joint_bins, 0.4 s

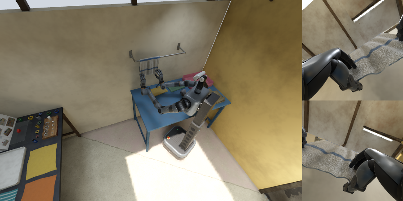R joints 48 29 -58 73 -97 -78 127, 667 -36 400, 94 -9 34, -34 3 94, 52, tips 16 1 123, 25 68 125, 6 72 125, -15 72 121. L joints 35 11 -11 66 10 52 16, 735 147 401, 82 -45 35, 30 -18 -94, 47, tips 17 -3 124, 25 -62 125, 6 -71 124, -15 -71 121. Torso joints 688. Base. Camera -261 1060 1469, 44 -49 -75, -71 -70 5

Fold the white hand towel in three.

128 128 128 128 128 128 128 118 128 128 128 127 122 128 128 123 128 128 123 128 128 128 128 128 128 128 128 106 128 128 128 127 133 128 128 133 128 128 133 128 128 128 128 128
